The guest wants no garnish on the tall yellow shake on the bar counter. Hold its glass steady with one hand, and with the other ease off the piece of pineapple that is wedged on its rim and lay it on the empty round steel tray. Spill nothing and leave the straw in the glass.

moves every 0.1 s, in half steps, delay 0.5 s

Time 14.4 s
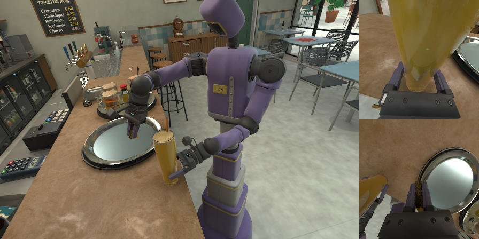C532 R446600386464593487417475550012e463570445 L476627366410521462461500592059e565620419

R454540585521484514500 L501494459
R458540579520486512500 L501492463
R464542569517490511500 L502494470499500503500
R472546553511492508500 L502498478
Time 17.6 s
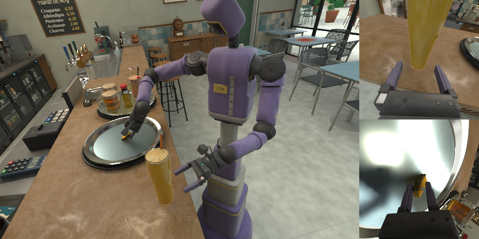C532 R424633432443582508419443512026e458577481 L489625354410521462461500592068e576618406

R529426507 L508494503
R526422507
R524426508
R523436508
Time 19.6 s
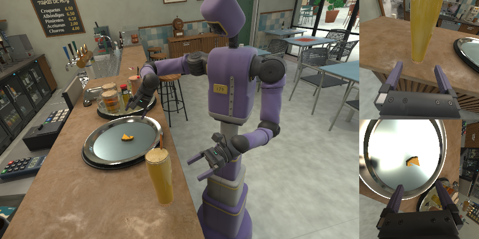C532 R438604433443582508419443512068e457569485 L499619358410521462461500592068e584622413

hold
hold
hold
hold
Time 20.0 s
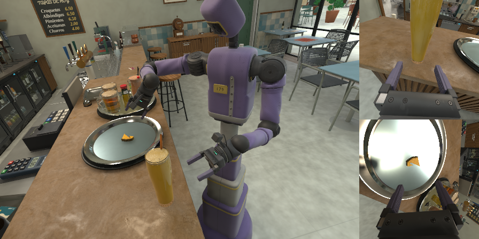C532 R438604433443582508419443512068e457569485 L499619358410521462461500592068e584622413

hold
hold
hold
hold
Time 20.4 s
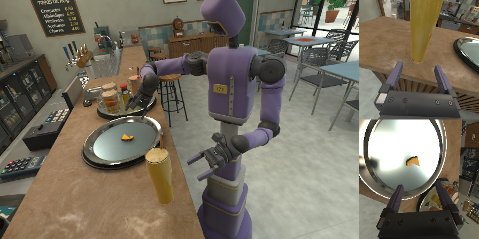C532 R438604433443582508419443512068e457569485 L499619358410521462461500592068e584622413

hold
hold
hold
hold
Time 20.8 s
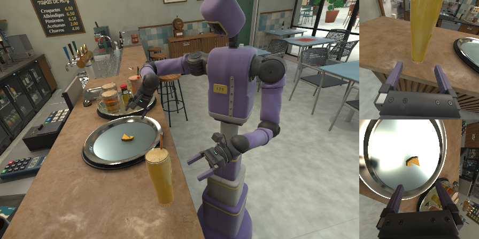C532 R438604433443582508419443512068e457569485 L499619358410521462461500592068e584622413

done
